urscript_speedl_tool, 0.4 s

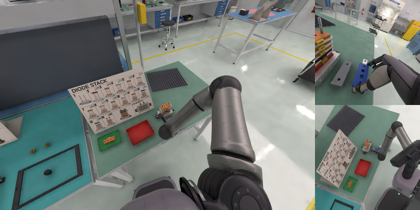R 111 636 335, -10 88 46, 97 -1 24, 47, tips 13 -2 105, 13 78 107, 6 37 53, -9 36 47. Base. Head -18 52. Camera 673, 0 79 61, 100 0 0

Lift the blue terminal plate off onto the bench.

speedl(in_tool([-0.011, -0.001, 0.022, 0.00, 0.00, 0.00]), a=5)
rq_move(153)
set_thumb([0.000, 0.000, 0.000])
set_index([0.000, 0.000, 0.000])
set_middle([0.000, 0.000, 0.000])
set_ring([0.000, 0.000, 0.000])
set_base([0.000, 0.000, 0.000])
set_head([0.00, 0.00])
